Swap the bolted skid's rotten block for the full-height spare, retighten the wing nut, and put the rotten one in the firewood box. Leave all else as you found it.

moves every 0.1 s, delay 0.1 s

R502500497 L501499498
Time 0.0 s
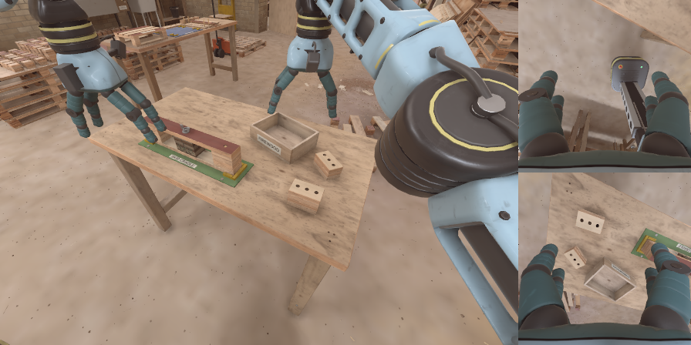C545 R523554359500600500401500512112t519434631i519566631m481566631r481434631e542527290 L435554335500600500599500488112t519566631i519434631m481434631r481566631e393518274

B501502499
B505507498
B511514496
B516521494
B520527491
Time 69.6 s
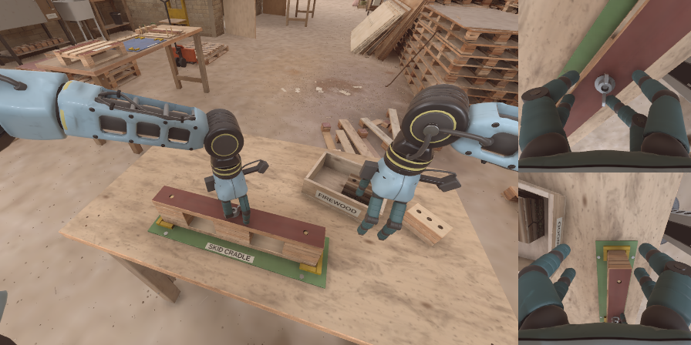C545 R558590315500600500472500404084t519450631i519550631m481550631r481450631e616538265 L483606327500600500540500408060t519539635i519462632m481451634r481509631e416525300

Lt500479498i500509501m500514501
Lt500482497i500509500m500514500
Lt500488498i500509500m500514499
Li500509500m500514499
Lt500496499i500509500m500514498
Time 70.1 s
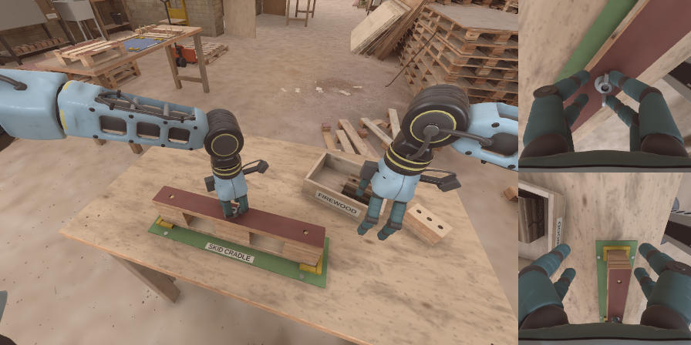C545 R558590315500600500472500404084t519450631i519550631m481550631r481450631e616538265 L483606327500600500540500408019t519511632i519475633m481471635r481509631e416525300

Lt500494498i500509499m500513497
Lt500492498i500509499m500512498
L499500500t500491498i500510499m500510498
L499500500500501500500t500500499i500508499m500509499
L499500500500504500500t500501500i500508499m500508499
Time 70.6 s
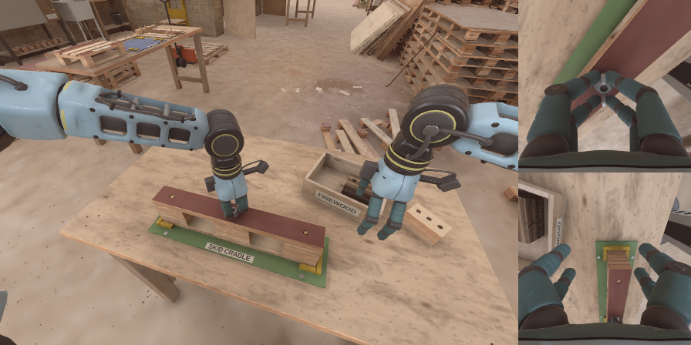C545 R558590315499600500472500404084t519450631i519550631m481550631r481450631e616538265 L483606327500600500540500408002t519507631i519488632m481489632r481509631e416525300

L499500500500510500500t500498499i500504498m500502499r500498499
L499500499500519500500t500488496i500515493m500512494r500484493e500501501
L499500498500528500500t500480490i500526485m500523486r500472484
L499500498500539500500t500476485i500533477m500530479r500465476
L499499499500548500500t500478486m500530479
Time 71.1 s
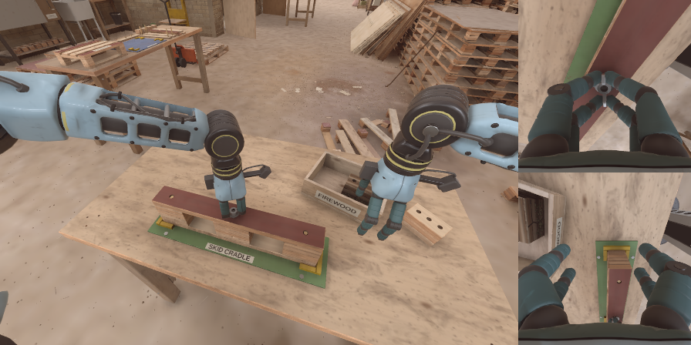C545 R558590315499600500472500404084t519450631i519550631m481550631r481450631e616538265 L483606327500600500517500401000t519506631i519491632m481493631r481508631e416526300

L499499499500554500500r500467477e498507502
L499499499500556500500t500479487i500533477
L499499499500557500500
L499499499500557500500e498507502
L500499499500557500500
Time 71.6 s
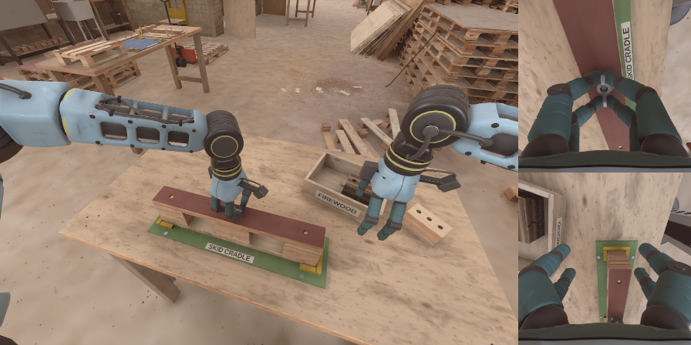C545 R558590315500600500472500404084t519450631i519550631m481550631r481450631e616538264 L483606327500600500444500417000t519505630i519490632m481493630r481508631e415529301

L500499499500557500500
L500499499500551500500
L500499499499544500500e501504502
L500499499499536500500
L500499499500529500500
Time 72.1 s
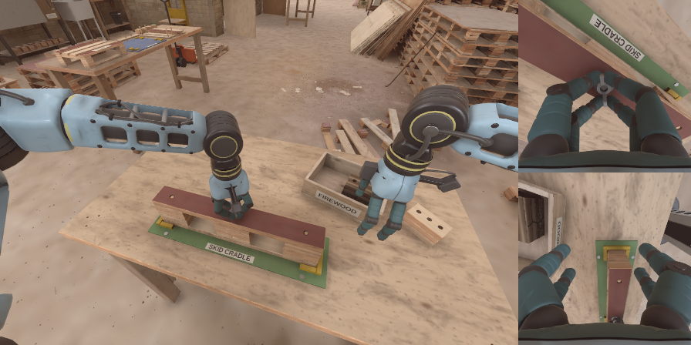C545 R558590315500600500472500404084t519450631i519550631m481550631r481450631e616538264 L483607327500600500403500476000t519504630i519490632m481494630r481508631e414532301

L500499499500520500500t500481488m500528481
hold
hold
Lt499482489i500536476m500526482r500465476
hold
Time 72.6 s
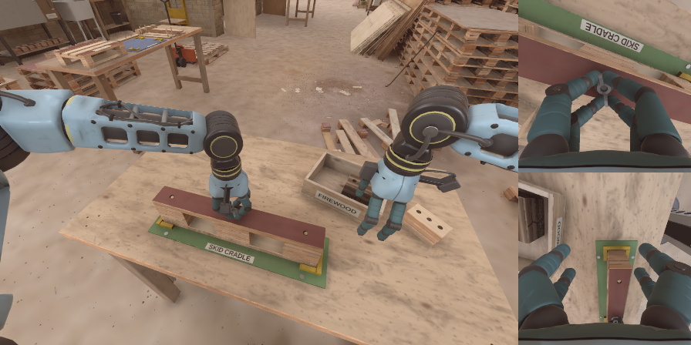C545 R558591315500600500472500404084t519450631i519550631m481550631r481450631e616538264 L483607327500600500400500496000t519503629i519488632m481495630r481510632e413532301

hold
L500498499t500491495i500520490m500514492r500480490
L500496499t501500500i500499500m500501500r500501500
L500487499t500502500i500498500m500498500r500502500
L499476499t500504500i500496500m500496500r500504500
L494460500t500512500i500491499m500489500r500508499
L487449503t500523501i500480499m500477501r500520499e489483487
L478446505t500531501i500472499m500468501r500529499
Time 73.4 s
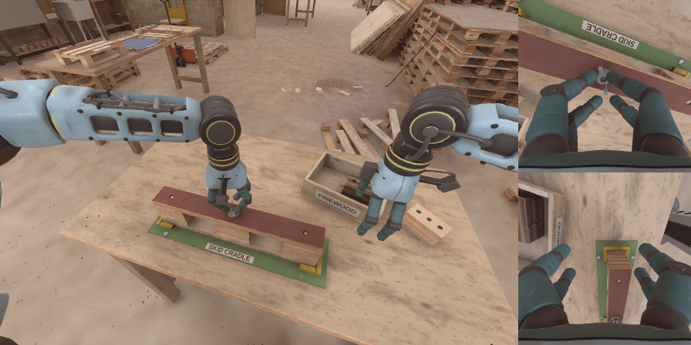C545 R558591315499600500472500404084t519450631i519550631m481550631r481450631e616538264 L482598327500600500400500497015t519513630i519481632m481487631r481517632e412530300

L472450507t500536501i500466499m500463500r500535499
L472460507t500537500i500465499m500461499r500533500
L477472506t500525500m500472499
L485483504t499514499r500515499
Lr500508499
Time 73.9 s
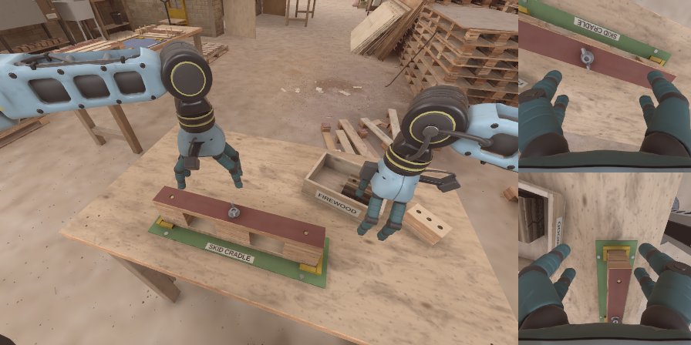C545 R558590315500600500472500404084t519450631i519550631m481550631r481450631e616538265 L473580330501600500400501498110t519563632i519437631m481438632r481560632e405526294

hold
hold
hold
hold
hold
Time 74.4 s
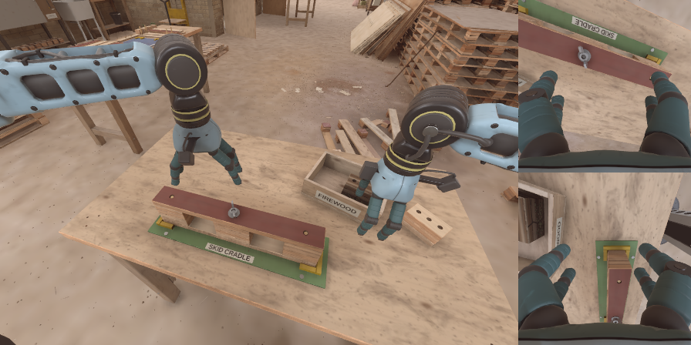C545 R558590315500600500472500404084t519450631i519550631m481550631r481450631e616538265 L471579330500600500400500497112t518566631i519434631m481434631r481566631e404526293

hold
hold
hold
hold
hold
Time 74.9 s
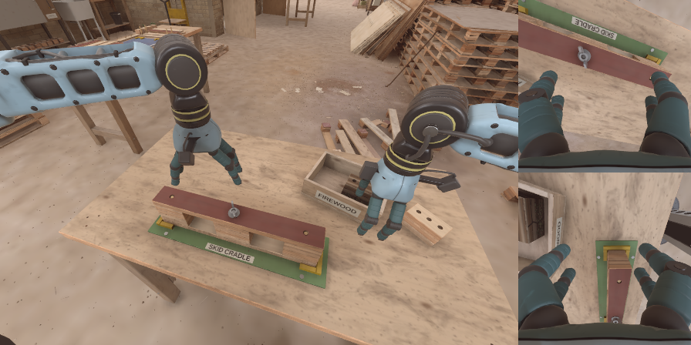C545 R558590315500600500472500404084t519450631i519550631m481550631r481450631e616538265 L471579330500600500400500497112t518566631i519434631m481434631r481566631e404526293

done
